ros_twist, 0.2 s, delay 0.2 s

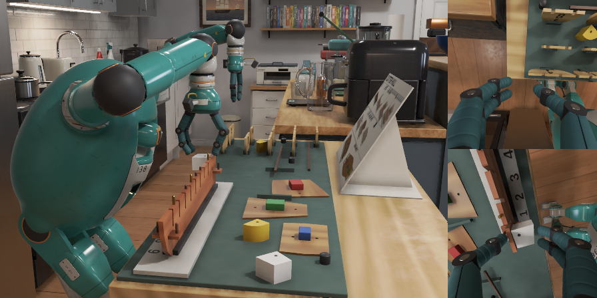R 361 -215 116, -1 0 -100, -98 18 1, 49, tips 0 -33 145, 12 33 147, -12 33 147. L 342 406 164, 0 -1 -100, 2 -100 1, 34, tips 0 26 145, 12 -25 147, -12 -25 147. Base. Camera 618 -1336 384, -17 96 -23, 98 18 0

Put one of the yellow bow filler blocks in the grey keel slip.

right_twist: {linear: {x: 0.011, y: -0.019, z: 0.070}, angular: {x: 0.02, y: 0.04, z: -0.13}}
right_gripper: {position: 0.050}
right_thumb: {thumb_x: 0.000, thumb_y: 0.000, thumb_z: 0.000}
right_index: {index_x: 0.000, index_y: 0.000, index_z: 0.000}
right_middle: {middle_x: 0.000, middle_y: 0.000, middle_z: 0.000}
left_twist: {linear: {x: 0.000, y: 0.000, z: 0.000}, angular: {x: 0.00, y: 0.00, z: 0.00}}
left_gripper: {position: 0.034}
left_thumb: {thumb_x: 0.000, thumb_y: 0.000, thumb_z: 0.000}
left_index: {index_x: 0.000, index_y: 0.000, index_z: 0.000}
left_middle: {middle_x: 0.000, middle_y: 0.000, middle_z: 0.000}
cmd_vel: {linear: {x: 0.000, y: 0.000}, angular: {z: 0.00}}
